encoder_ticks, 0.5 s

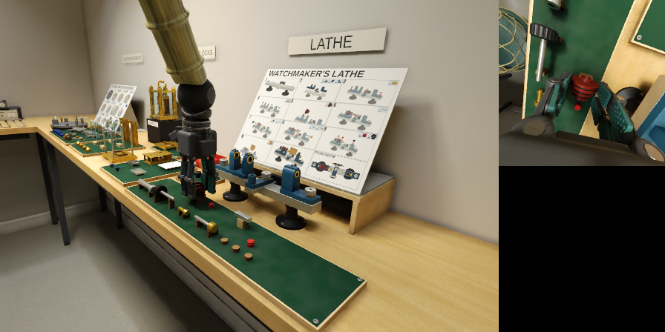R joints 133 -16 12 98 2 -32 112, 734 19 40, 0 0 -100, 100 -7 0, 46. Torso joints 688. Base. Camera 312 -523 305, 72 63 -29, 67 -74 3
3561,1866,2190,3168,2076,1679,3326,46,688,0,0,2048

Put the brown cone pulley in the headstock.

3595,1883,2195,3146,2057,1613,3333,37,688,0,0,2048
